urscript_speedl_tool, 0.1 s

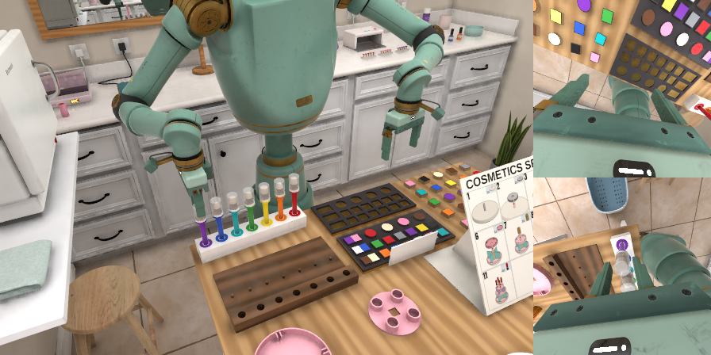R -201 550 715, 0 100 0, -40 0 92, 36. L 351 542 930, -1 100 0, -83 0 -56, 110. Base. Camera 713, -3 55 83, 100 6 0

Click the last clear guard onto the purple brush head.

speedl(in_tool([0.002, 0.010, -0.133, 0.00, 0.00, 0.00]), a=5) # right
rq_move(115) # right
speedl(in_tool([0.000, 0.000, 0.000, 0.00, 0.00, 0.00]), a=5) # left
rq_move(0) # left
set_base([0.000, 0.000, 0.00])
